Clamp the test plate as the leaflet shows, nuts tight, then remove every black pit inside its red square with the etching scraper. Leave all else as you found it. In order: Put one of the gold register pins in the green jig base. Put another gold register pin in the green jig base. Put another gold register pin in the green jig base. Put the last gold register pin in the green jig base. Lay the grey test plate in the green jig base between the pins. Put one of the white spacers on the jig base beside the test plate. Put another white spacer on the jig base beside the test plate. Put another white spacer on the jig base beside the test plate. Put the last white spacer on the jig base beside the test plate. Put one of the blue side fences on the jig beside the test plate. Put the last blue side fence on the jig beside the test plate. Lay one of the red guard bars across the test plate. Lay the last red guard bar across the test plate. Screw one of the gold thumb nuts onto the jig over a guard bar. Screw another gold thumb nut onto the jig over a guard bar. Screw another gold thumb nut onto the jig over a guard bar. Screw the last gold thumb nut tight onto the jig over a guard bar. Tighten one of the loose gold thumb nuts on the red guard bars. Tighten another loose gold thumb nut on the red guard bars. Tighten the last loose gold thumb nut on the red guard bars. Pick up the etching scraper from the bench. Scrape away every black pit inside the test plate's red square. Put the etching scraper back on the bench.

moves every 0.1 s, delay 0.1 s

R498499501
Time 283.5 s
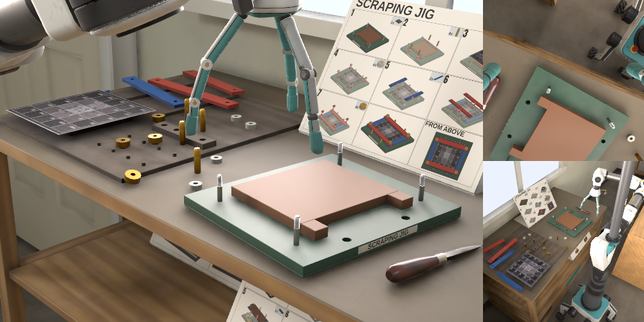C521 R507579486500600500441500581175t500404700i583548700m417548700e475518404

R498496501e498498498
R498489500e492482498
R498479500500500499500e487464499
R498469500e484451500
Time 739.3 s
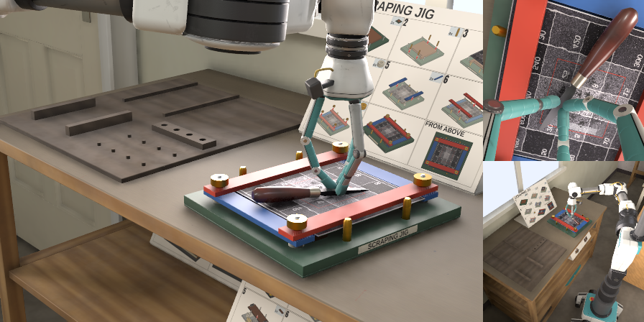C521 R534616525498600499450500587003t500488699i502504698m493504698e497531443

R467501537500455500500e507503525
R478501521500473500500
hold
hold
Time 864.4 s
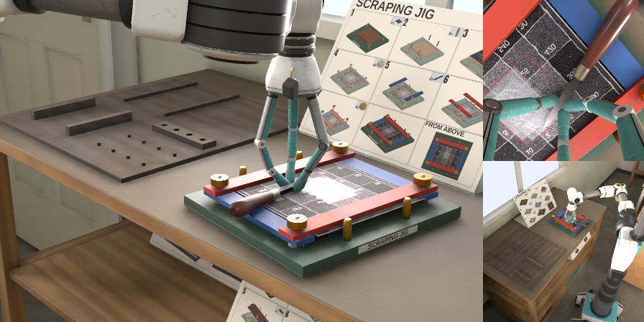C521 R517616528499600497419501558005t500487699i502505698m493505698e496533440

R541503434501564501500
R518503468500529501500
R490503515500483500500
R462503552499445500500
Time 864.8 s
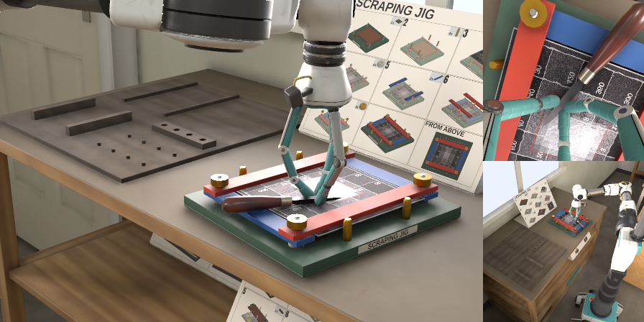C521 R527616513497600499458499591006t500487699i501506698m492505699e493529432

R449503560499435500500
R471503531499467500500
R505503495500509500500
R532503461501544500500
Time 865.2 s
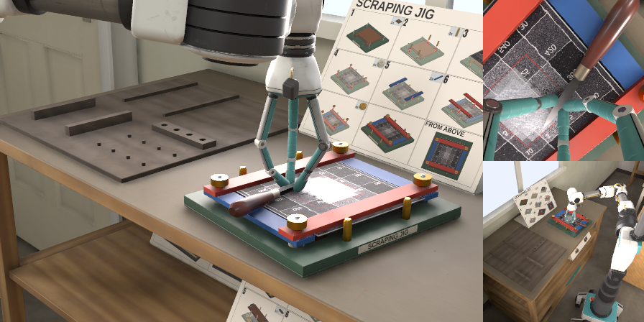C521 R517616528499600497418501557005t500486699i502505698m493504698e496533440

R541503444501557501500
R530503452500545501500
R516503470500527501500
hold
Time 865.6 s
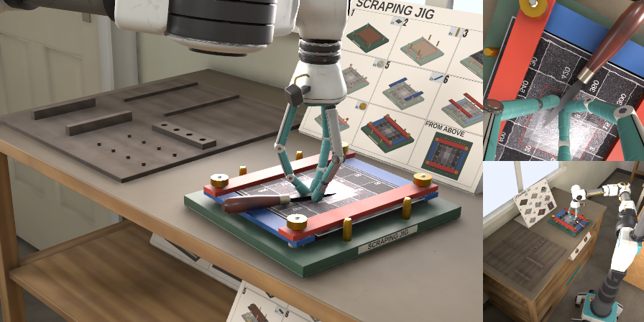C521 R527616514497600499457499590006t500488699i502506698m492506699e493528431

hold
hold
hold
R487503519499480500500
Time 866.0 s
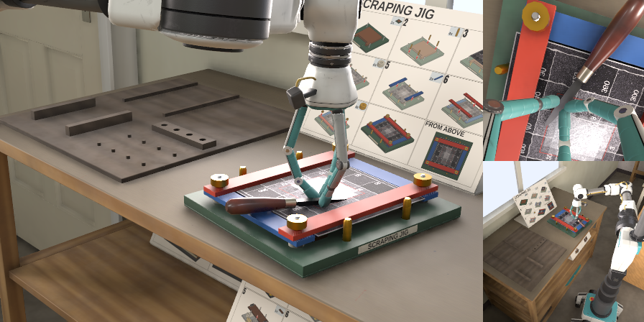C521 R528616513497600500462499593006t500488699i502506699m492506699e492528430

R473502539499460500500
R456502555499443500500e515517538
R451502552500443500500e512514534
R478502520500478500500
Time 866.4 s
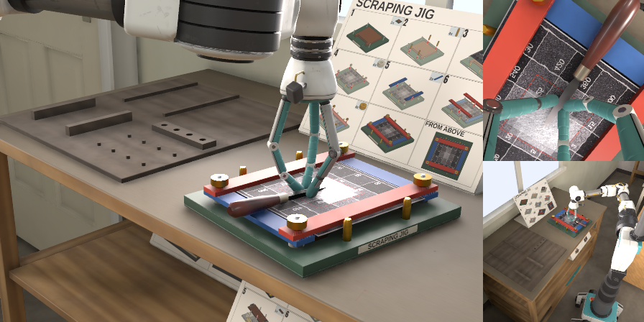C521 R519616526498600497423500564005t500486699i502504698m493504698e496532439

R514503482500521500500
R539503446500557500500
R542503434501565501500
R518502468500530501500
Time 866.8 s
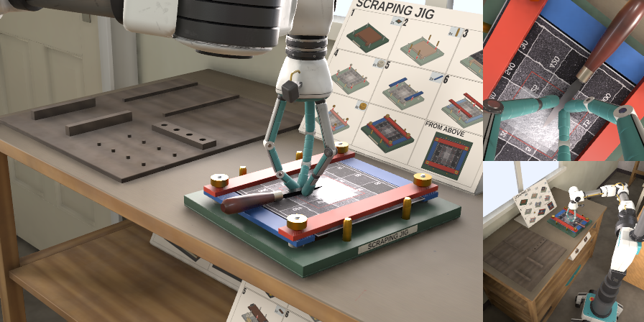C521 R525616517498600498450500587006t500488699i501506698m492505699e494529433

R491502515500483500500
R462503552499445500500
R449502560499436500500
R474502527500471500500
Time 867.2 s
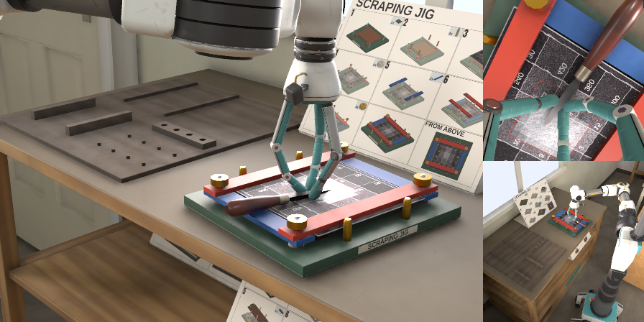C521 R520616525498600497426500567005t500486699i502504698m493504698e496532439

R510502487500517500500
R538503448501555500500
R541503435500564501500
R518502468500529501500
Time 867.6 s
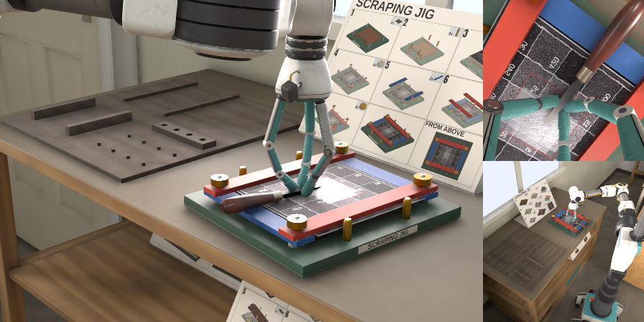C521 R525616517498600499450500587006t500488699i501506698m492505699e493529433

R490502515500483500500
R462503552500445500500e514517535
R449502560499436500500
R474502528499471500500
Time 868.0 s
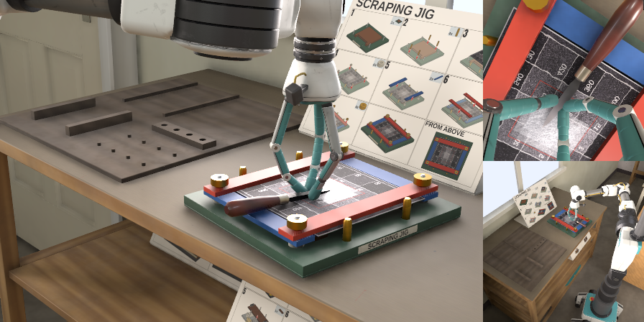C521 R519616524498600498426500567005t500486699i502504698m493504698e496532438

R511503487500517500500
R538503448501555500500
R541503434501564501500
R518502468500529501500
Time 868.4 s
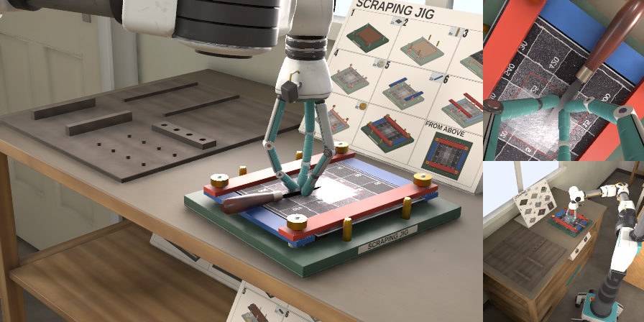C521 R525616517498600499450500587006t500488699i501506698m492505699e493529433

R491502515499483500500
R462502552499445500500
R449502560499436500500
R474502527500471500500
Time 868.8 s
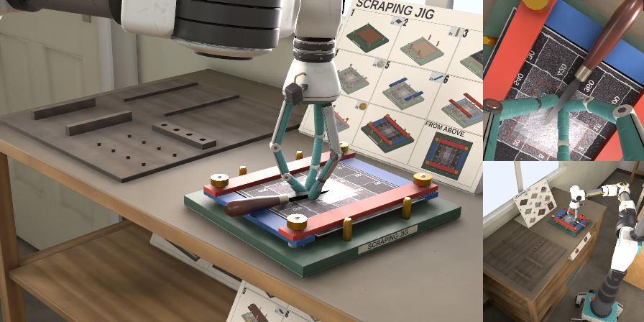C521 R519616524498600497426500567005t500486699i502504698m493504698e496532438

R511502487500517500500
R538503449501555500500
R541503435501564501500
R518502468500529501500
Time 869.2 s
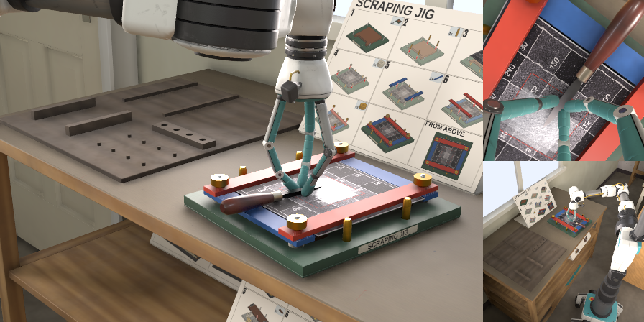C521 R525616517498600499450500587006t500488699i501506698m492505699e493529433

R490502515500483500500
R462502552499445500500e514518534
R449502560499436500500
R474502527499471500500
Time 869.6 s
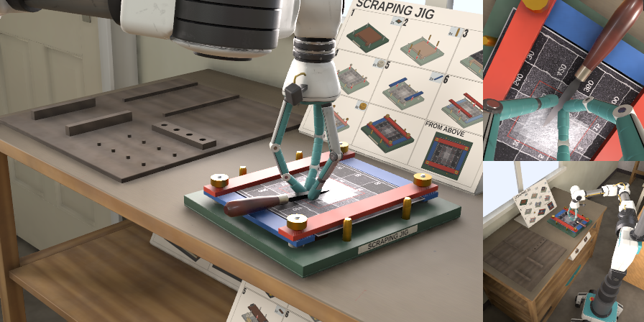C521 R519616524498600498426500567005t500486699i502504698m493504698e496532438

R511503487500517500500
R538503448501555500500
R541502434501565500500
R520502464500533501500
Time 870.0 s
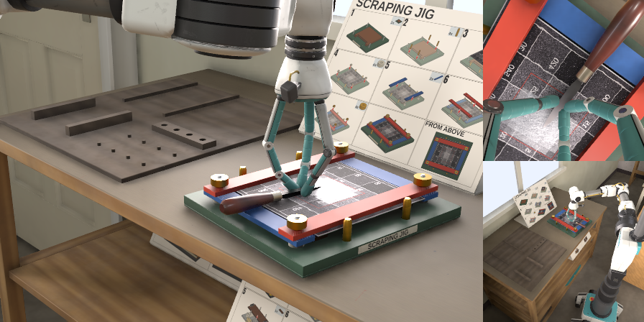C521 R525616517498600499450500587006t500488699i501506698m492505699e493529432

R496502508500491500500
R471502545499456500500
R458502557499443500500
R462502543499455500500
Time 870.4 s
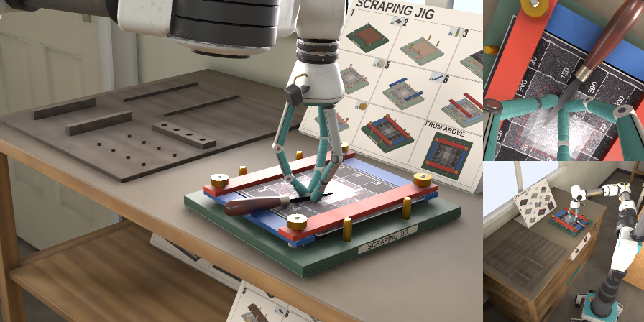C521 R521616522498600498432500573005t500486699i502505698m493504698e495532437

R476502524500473500500
R489502509
hold
hold
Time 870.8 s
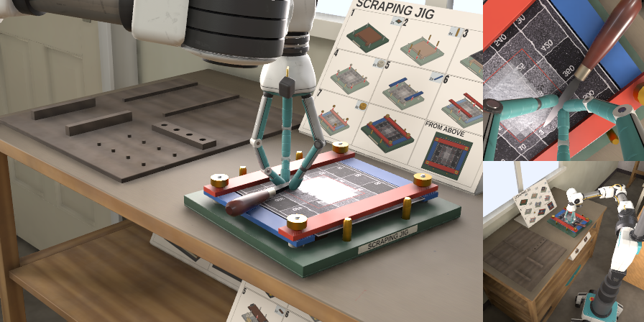C521 R516616528499600497417501556005t500486699i502505698m493504698e496534441

hold
R514503483500520501500
R531503464500540501500
R540503442500558501500
R535503438500557500500
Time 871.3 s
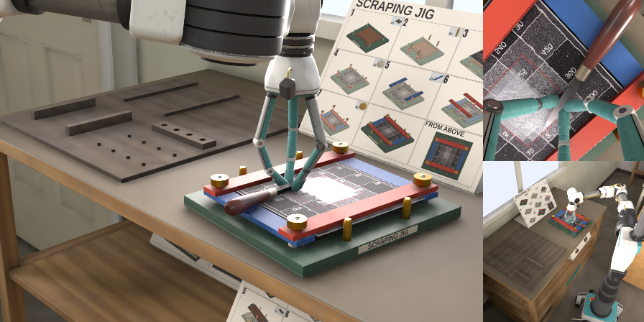C521 R521616523498600498432500574006t500488699i502506698m492505699e495531435

R512502474500522500500
R487502520500478500500
R460503555499443500500e515519537
R448503561499435500500
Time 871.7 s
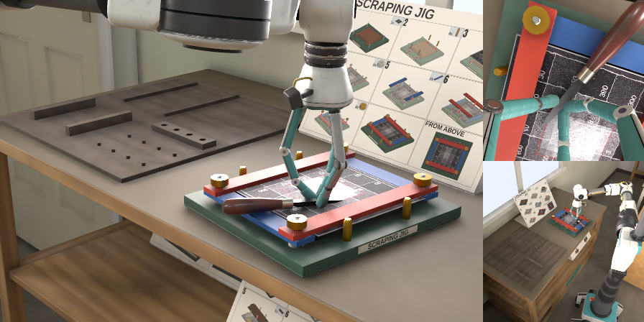C521 R525616516498600499447500585006t500486699i501505698m492504699e494531435

R473503528499471500500
R511503487500517500500
R538503448501555501500
R542502434501564501500
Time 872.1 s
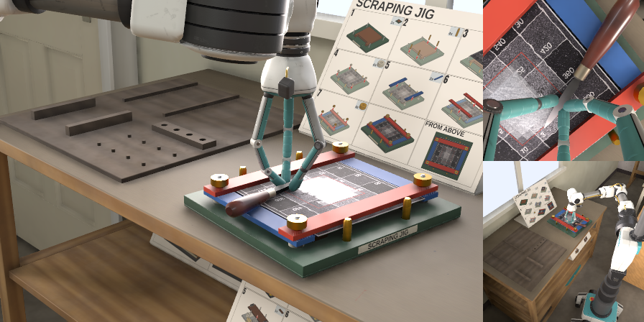C521 R519616525499600497427501569006t500487699i502506698m493505699e495531436

R518502467500529501500
R490502515500483500500
R461503553499445500500
R449503560499436500500
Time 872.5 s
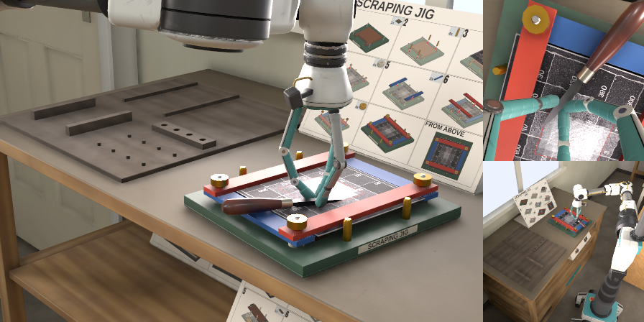C521 R525616516497600499447500585006t500486699i501505698m492504699e494530435

R474503528500471500500
R511503486500517500500
R537503448501555501500
R541502434500564501500
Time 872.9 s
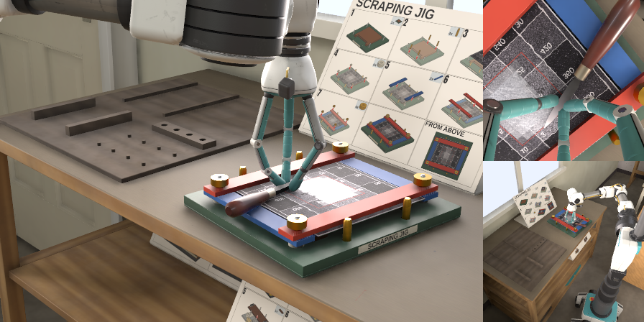C521 R519616524498600498427500569006t500487699i502506698m492505699e495531436

R518502468500529501500
R491502515500483500500
R462503553500445500500e514518534
R449503560499436500500
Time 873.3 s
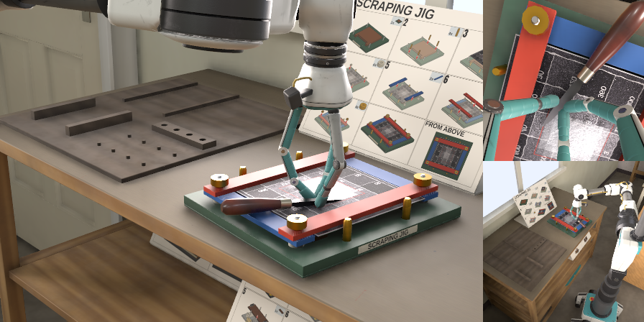C521 R525616516497600499447499585006t500487699i501505698m492504699e494530434

R474503528499471500500
R511503487500517500500
R538503448501555500500
R541502434501564500500
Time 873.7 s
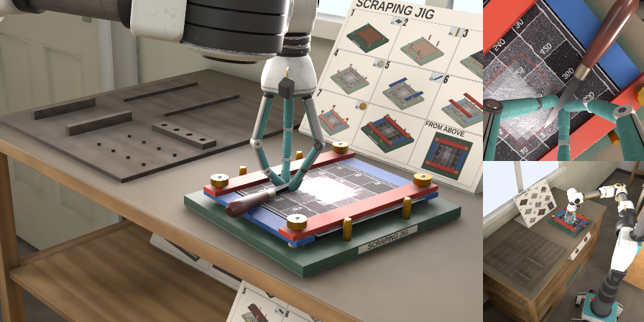C521 R519616524498600497427501569006t500487699i502506699m493506699e495531436

R518502468500529501500
R490502515499483500500
R461503553499445500500
R449503560499436500500
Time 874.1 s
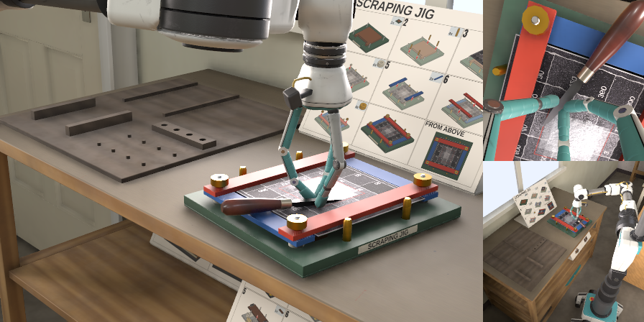C521 R525616516498600499447500585006t500486699i501505698m492504699e494530435

R474503527500471500500
R511503486500517501500
R537503448501555501500
R541502434500564501500
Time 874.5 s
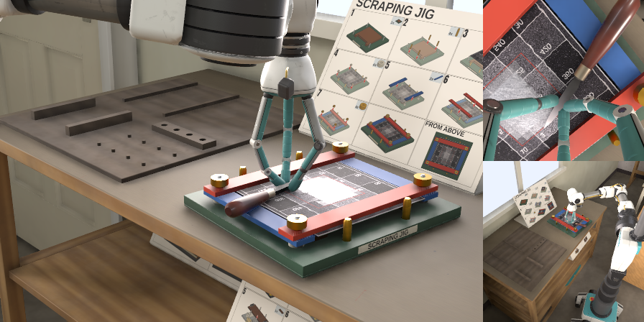C521 R519616524498600498427500569006t500487699i502506698m492505699e495531436

R518502468500529500500
R491502515500483500500
R461503553500445500500e515519537
R449503561499435500500
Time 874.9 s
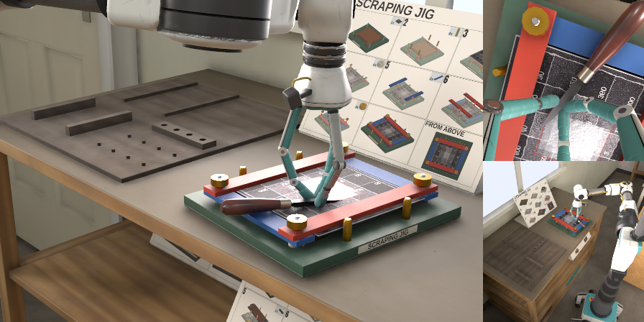C521 R525616516498600499447500585006t500487699i501505698m492504699e494530434

R471503532499467500500
R506503494500509500500
R533503460501544501500
R541502443501557501500
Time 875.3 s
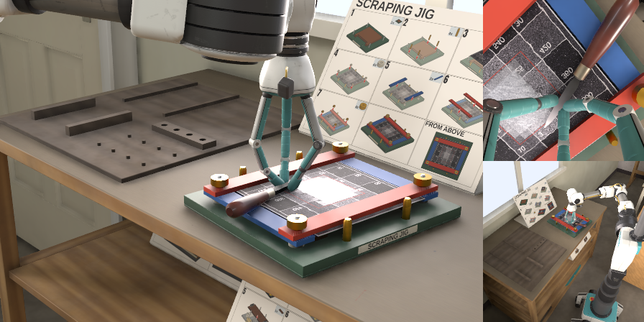C521 R518616525499600497424501565006t500487699i502506699m493506699e495532437

R530502452500545501500
R516502470500527500500
hold
hold
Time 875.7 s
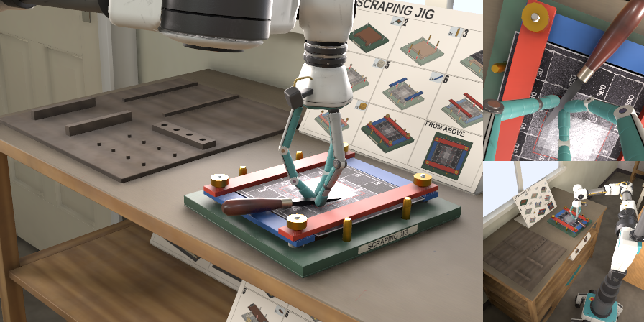C521 R527616512497600500461499592006t500488699i502506699m492506699e492527430

R499502497499501500500
hold
hold
hold
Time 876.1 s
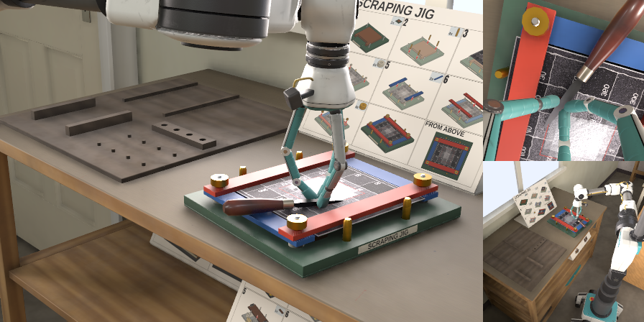C521 R527616512497600499462500593006t500488699i502506698m492506699e492527429

R486503520499480500500
R473503540499461500500
R455503556500443500500
R451503552500444500500
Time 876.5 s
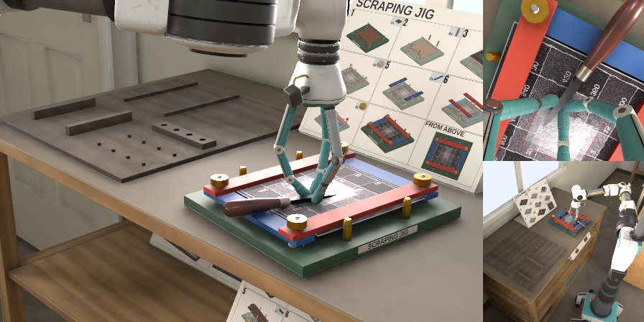C521 R522616521498600498435500576005t500486699i502504698m492504699e495531436

R478503519500478500500
R515503481500521501500
R539503446500557501500
R541503434500565501500
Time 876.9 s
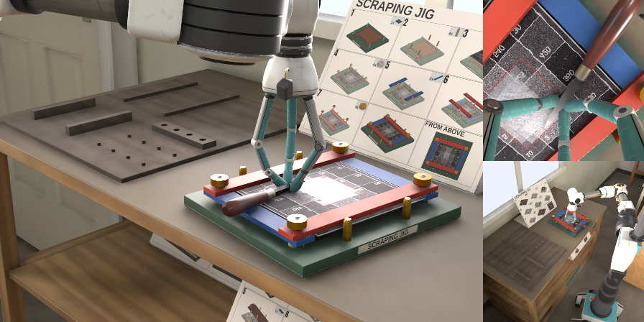C521 R521616522498600498435500576006t500488699i501506698m492506699e495531436

R518503468500530500500
R491503515500483500500
R462503552500445500500e514518534
R449503560499435500500
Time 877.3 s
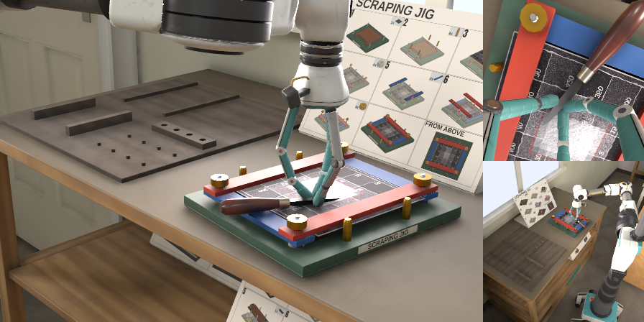C521 R523616519498600498440500580006t500486699i501505698m492504699e494530434

R474503528500471500500
R510503487500517501500
R537503448501555501500
R541503434500564501500
